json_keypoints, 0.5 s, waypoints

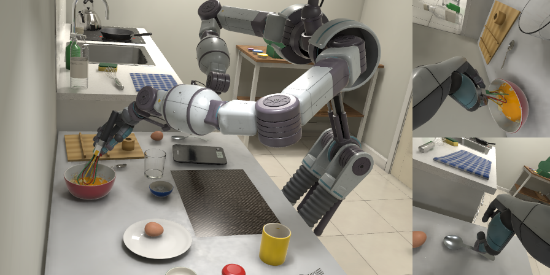R 433 -341 91, 22 -2 -97, -8 -100 1, 18, tips 24 32 133, 25 85 135, 9 54 93. L 837 139 158, 61 21 -77, -27 96 5, 22, tips 22 -34 153, 29 -74 154, 6 -77 154. Base. Camera 853 1611 808, -23 -90 -37, -97 20 11
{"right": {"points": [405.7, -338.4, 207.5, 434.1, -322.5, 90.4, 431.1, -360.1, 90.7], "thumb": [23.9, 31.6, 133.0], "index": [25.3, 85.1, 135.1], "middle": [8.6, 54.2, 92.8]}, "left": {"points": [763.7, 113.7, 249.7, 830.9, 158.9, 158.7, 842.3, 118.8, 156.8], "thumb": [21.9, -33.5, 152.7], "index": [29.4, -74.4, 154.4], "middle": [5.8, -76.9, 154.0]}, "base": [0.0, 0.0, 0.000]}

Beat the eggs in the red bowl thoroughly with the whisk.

{"right": {"points": [405.1, -338.5, 207.7, 433.7, -322.5, 90.7, 430.6, -360.4, 90.9], "thumb": [23.9, 31.0, 133.2], "index": [24.9, 85.1, 135.0], "middle": [8.6, 54.2, 92.9]}, "left": {"points": [749.7, 160.2, 250.2, 819.0, 198.0, 159.0, 826.3, 172.4, 157.8], "thumb": [23.6, -65.2, 141.8], "index": [29.1, -58.5, 148.4], "middle": [6.8, -61.5, 146.3]}, "base": [-0.3, 0.2, 0.000]}
